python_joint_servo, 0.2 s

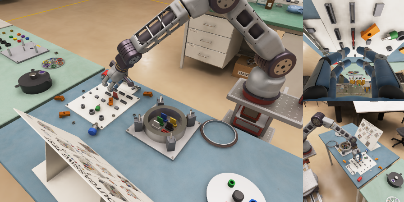R joints 44 45 84 -40 36 -15, 738 -582 78, 0 -52 -86, 100 0 0, 14, tips 18 -15 147, 18 15 147, -18 15 147, -18 -15 147. Torso joints 421. Base. Camera 1280 47 665, -62 -45 -64, -60 80 2
arm.servo_j([0.776, 0.779, 1.460, -0.690, 0.622, -0.262])
arm.gripper.move(0.014)
arm.move_thumb(0.018, -0.015, 0.147)
arm.move_index(0.018, 0.015, 0.147)
arm.move_middle(-0.018, 0.015, 0.147)
arm.move_ring(-0.018, -0.015, 0.147)
torso.move(0.421)
base.move(0.000, 0.000, 0.000)

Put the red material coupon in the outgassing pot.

arm.servo_j([0.774, 0.781, 1.463, -0.697, 0.618, -0.251])
arm.gripper.move(0.015)
arm.move_thumb(0.018, -0.014, 0.147)
